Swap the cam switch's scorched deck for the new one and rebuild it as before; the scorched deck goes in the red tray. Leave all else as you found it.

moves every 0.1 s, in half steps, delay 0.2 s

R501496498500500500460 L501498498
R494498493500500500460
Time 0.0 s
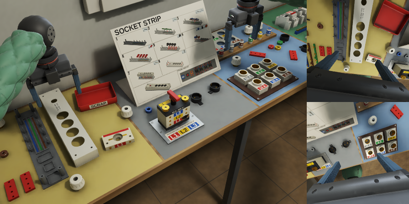C542 R571637476500600500588500548110e683600418 L423641410500600500588500548110e412602284

R483498484500500500460
R462500467500498500460
R439502449502496501470
R419504433e438488514
R404506422500496500500e423482514
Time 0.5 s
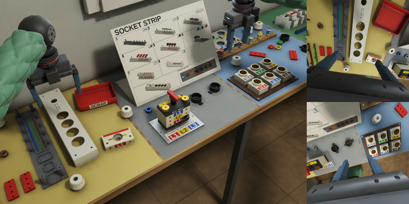C542 R565638472500600500587500549047e681600419 L423641410500600500588500548110e412602284

R396506417500496500500e414482515
R396506417500496500500e410488515
R397506417500496500500e408490514
R396508415499494502500e402490512
R399508418499494502500e402492508
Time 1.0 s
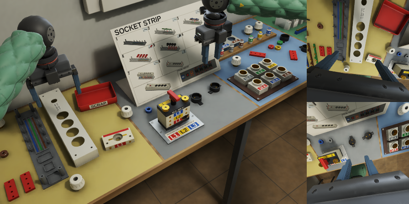C542 R536640449501600501586499552040e660594421 L423641410500600500588500548110e412602284

R402508422e399494504
R415508429500496500500e406498503
R432510444e423504503
R459518464499498502500e447510504
R482522482
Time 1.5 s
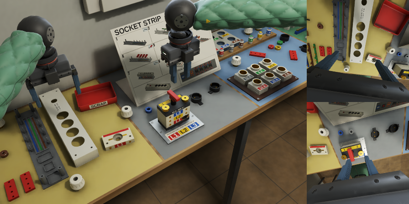C542 R512644430501600501583499555040e639590422 L423641410500600500588500548110e412602284

R497518492
R501508498
R503500499
hold
hold
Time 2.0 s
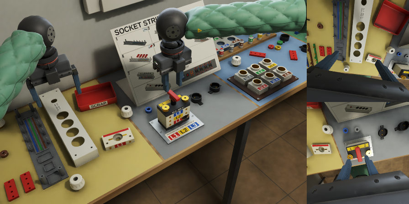C542 R509648428500600500583500555040e636591422 L423641410500600500588500548110e412602284

hold
L503496499
hold
hold
R505496498
R507494499
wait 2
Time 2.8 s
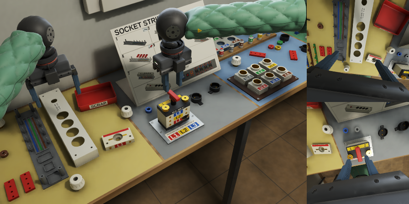C542 R509648428500600500583500555040e636591422 L423641410500600500588500548110e412602284

hold
R502508501
R504518502
R506530502
R507534503
R506534502
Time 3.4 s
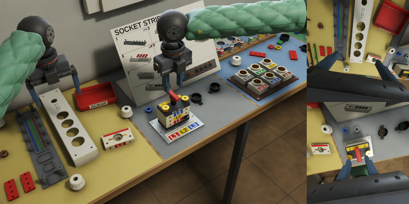C542 R509650428500600500583500555040e636592423 L423641410500600500588500548110e412602284

R504530502
R503526499
R503520499e487514506
hold
R503500499
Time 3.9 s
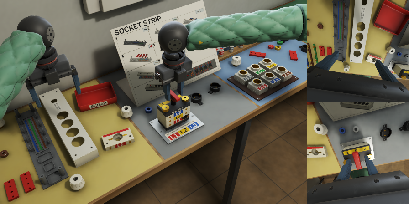C542 R510659429500600500583500555040e637597425 L423641410500600500588500548110e412602284

hold
R503498499500500500460
hold
hold
hold
hold
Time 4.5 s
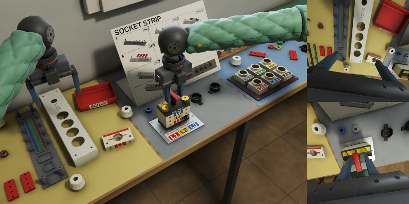C542 R510660429500600500583500555023e637597424 L423641410500600500588500548110e412602284

R504496500
hold
hold
hold
R504490500
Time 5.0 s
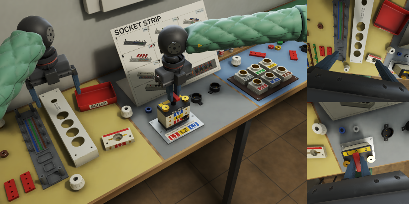C542 R510660429500600500583500556015e637597425 L423641410500600500588500548110e412602284

R504482500
R504474500
R504466500
R504474500
R503484499
R502490501
hold
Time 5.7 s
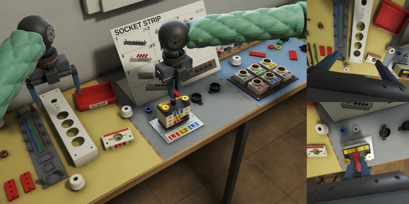C542 R510656429500600500583500555015e637595424 L423640410500600500588500548110e412602284

R503496499
hold
hold
hold
R515498500
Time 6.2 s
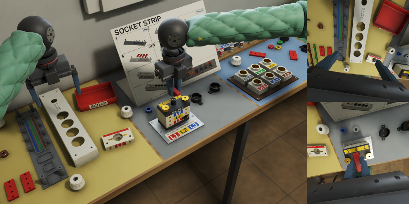C542 R510655429500600500583500555015e637595424 L423641410500600500588500548110e412602284

R532500502
R559500502e543510505
R583502503e566512503
R605512506e588520501
R614528507e599532501
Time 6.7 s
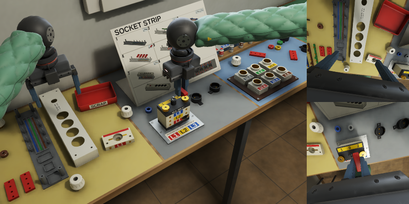C542 R518655429500600500583500555015e643595424 L423641410500600500588500548110e412602284

R604550505e585544504
R587570503e571548505
R559576502e540544508
R533570503e518538509
R515568500e499536513
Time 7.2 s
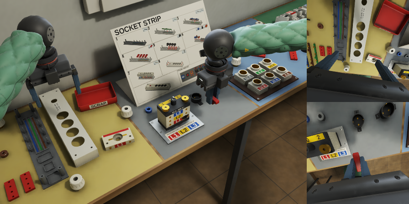C542 R544668431500600500583500555015e669602423 L423641410500600500588500548110e412602284

R505564498e490534513
R501548498e487528512
R501534498e487522510
R501522498
R501516498
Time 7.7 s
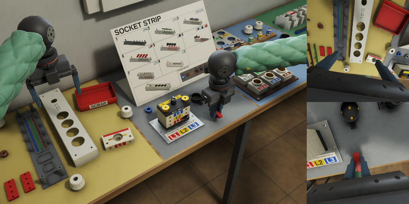C542 R547684431500600500583500555015e672610425 L423641410500600500588500548110e412602284

hold
hold
hold
R501500498500500500525
hold
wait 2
